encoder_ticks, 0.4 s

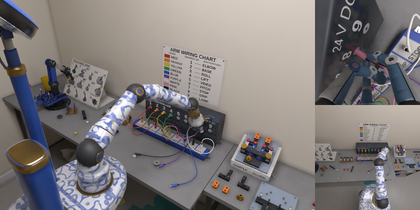R joints -9 63 -43 70 63 43 134, 735 -140 918, 43 -3 -90, -90 4 -43, 15, tips 0 28 101, 8 2 143, -9 3 144. Torso joints 576. Base. Camera -372 -681 1841, 67 52 -53, 62 -79 1
1941,2762,1556,2842,2765,2540,3569,15,0,28,101,8,2,143,-9,3,144,576,0,0,2048

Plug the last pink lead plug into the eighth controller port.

1949,2785,1550,2794,2757,2555,3599,16,0,28,102,-9,-3,132,9,-4,133,576,0,0,2048
